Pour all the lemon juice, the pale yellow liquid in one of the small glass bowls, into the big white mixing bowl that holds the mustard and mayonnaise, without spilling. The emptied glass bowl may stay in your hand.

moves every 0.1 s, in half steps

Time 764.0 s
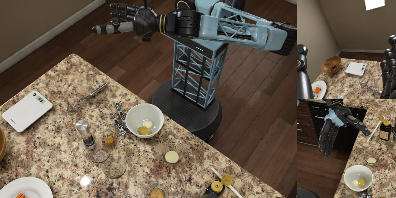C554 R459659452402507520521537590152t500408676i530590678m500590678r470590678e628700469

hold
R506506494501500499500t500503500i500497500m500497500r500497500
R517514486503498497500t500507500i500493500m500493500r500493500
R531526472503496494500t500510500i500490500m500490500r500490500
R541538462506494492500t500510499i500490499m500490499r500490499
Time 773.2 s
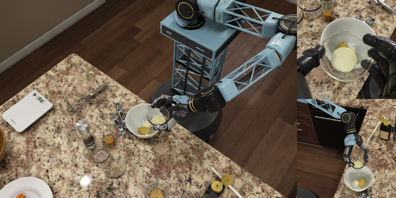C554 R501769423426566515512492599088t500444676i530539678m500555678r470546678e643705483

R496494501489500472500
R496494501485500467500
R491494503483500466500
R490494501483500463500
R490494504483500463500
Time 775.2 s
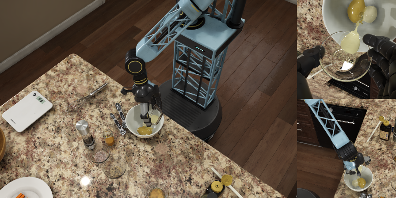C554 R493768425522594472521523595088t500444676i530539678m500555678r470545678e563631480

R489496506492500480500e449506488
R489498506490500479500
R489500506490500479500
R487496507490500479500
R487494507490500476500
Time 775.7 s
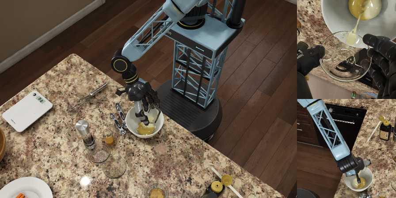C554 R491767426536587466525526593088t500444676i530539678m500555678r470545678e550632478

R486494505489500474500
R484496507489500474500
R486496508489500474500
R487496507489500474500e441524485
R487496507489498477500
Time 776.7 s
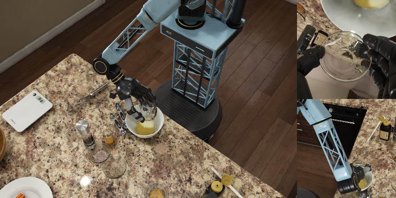C554 R487765428560567456534529589088t500444676i530539678m500555678r470545678e528638474

hold
hold
R504498499503500506500
R509498497507500516500
R516498493511500526500
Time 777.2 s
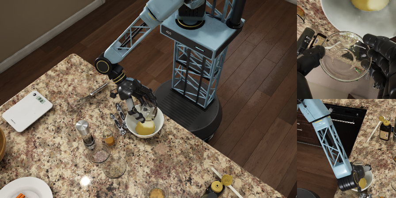C554 R488765428555572458532529590088t500444676i530539678m500555678r470545678e531637474

R518498493514500531500
R520500492515500533500e590476515
R520500492515500536500
R520500492517500537500
R519498490517500537500
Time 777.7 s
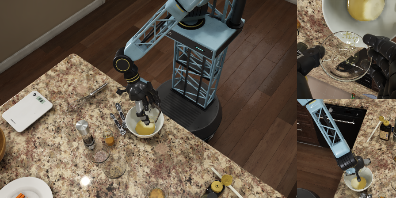C554 R492766426534588467524526594088t500444676i530539678m500555678r470545678e552631479

R517498492517500534500
R517500492517500534500e597504511
R518502493515502536500e603514508
R518502493517500537500
R518498493517500537500
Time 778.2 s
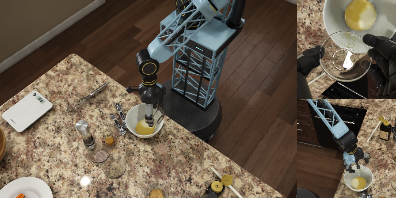C554 R496767425503598481517518597088t500444676i530539678m500555678r470545678e576632482

R514496492515500536500
R514492492515500536500
R514490495515500536500
R516490493517500537500
R514492495517502537500
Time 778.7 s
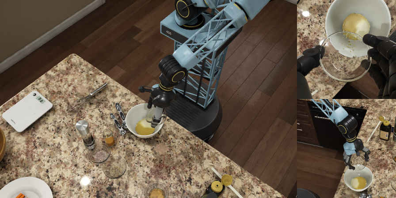C554 R498764423473596494512509599088t500444676i530539678m500555678r470545678e602644483

R511494494515502536500
R510496496515500536500
R509498497515500536500
R510498496517500537500
R509500494517500537500
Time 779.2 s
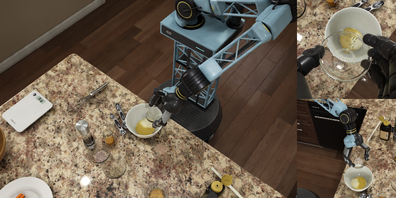C554 R500763422445583506511500599088t500444676i530539678m500555678r470545678e627669482

R506500497515500536500
R503502500517500534500
R503500500515500533500
R504502499512500530500
R501500499508500523500
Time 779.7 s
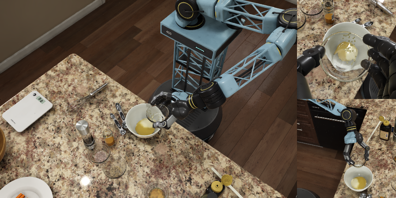C554 R501763422424563515512491599088t500444676i530539678m500555678r470545678e642698483

R499498501505500514500
R499500501
R499500501
hold
hold
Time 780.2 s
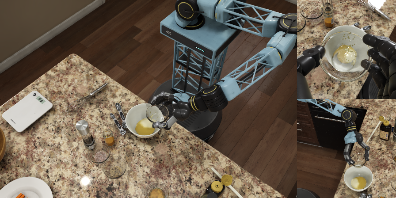C554 R501763422422560516513490599088t500444676i530539678m500555678r470545678e644704484

hold
hold
hold
hold
hold
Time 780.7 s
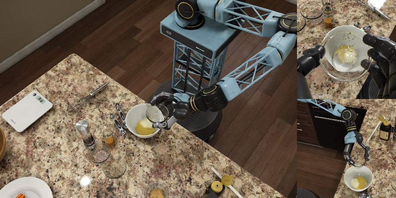C554 R501763422422560516513490599088t500444676i530539678m500555678r470545678e644704484

hold
hold
hold
hold
hold
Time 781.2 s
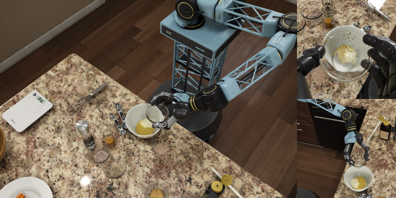C554 R501763422422560516513490599088t500444676i530539678m500555678r470545678e644704484

hold
hold
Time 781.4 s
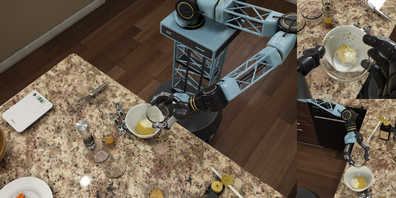C554 R501763422422560516513490599088t500444676i530539678m500555678r470545678e644704484

hold
hold
hold
hold
hold
hold
hold
hold
hold
hold
hold
hold
hold
hold
hold
hold
hold
hold
hold
hold
hold
hold
hold
hold
Rt500513500r500492499
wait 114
done
